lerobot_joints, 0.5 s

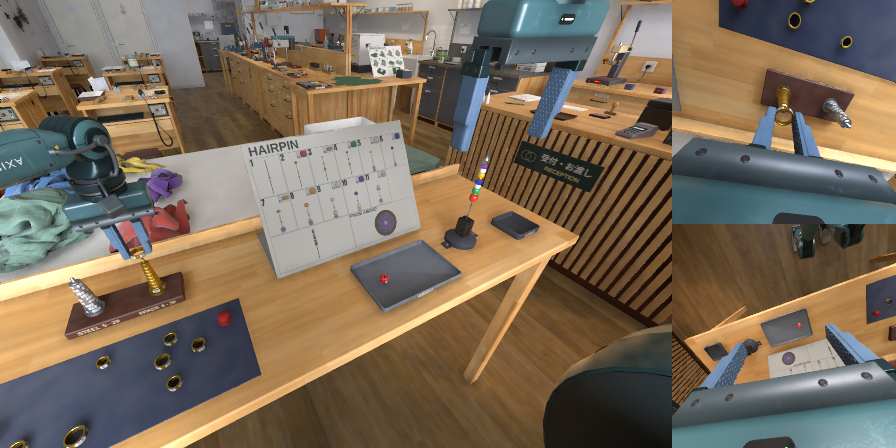R joints -6 128 33 102 -47 102 -150, 348 -332 371, 0 0 -100, 0 100 0, 110. L joints 100 17 -108 49 -73 86 -142, 618 174 131, 0 1 -100, -15 99 1, 25. Torso joints 385. Base. Camera 111 -31 476, 76 -29 -59, -36 -93 0
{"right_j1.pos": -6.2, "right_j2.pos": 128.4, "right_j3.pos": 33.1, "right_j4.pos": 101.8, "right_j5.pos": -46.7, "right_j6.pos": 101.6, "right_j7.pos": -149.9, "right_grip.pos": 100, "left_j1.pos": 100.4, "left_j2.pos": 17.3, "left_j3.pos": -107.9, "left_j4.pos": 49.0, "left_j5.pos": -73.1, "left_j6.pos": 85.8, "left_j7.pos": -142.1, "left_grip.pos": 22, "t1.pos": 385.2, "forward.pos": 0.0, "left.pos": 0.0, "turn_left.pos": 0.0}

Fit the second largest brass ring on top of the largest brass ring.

{"right_j1.pos": -6.3, "right_j2.pos": 128.4, "right_j3.pos": 33.1, "right_j4.pos": 101.8, "right_j5.pos": -46.7, "right_j6.pos": 101.6, "right_j7.pos": -149.9, "right_grip.pos": 100, "left_j1.pos": 95.9, "left_j2.pos": 17.4, "left_j3.pos": -108.6, "left_j4.pos": 49.1, "left_j5.pos": -74.9, "left_j6.pos": 81.1, "left_j7.pos": -141.8, "left_grip.pos": 14, "t1.pos": 385.2, "forward.pos": -0.1, "left.pos": 0.1, "turn_left.pos": 0.0}
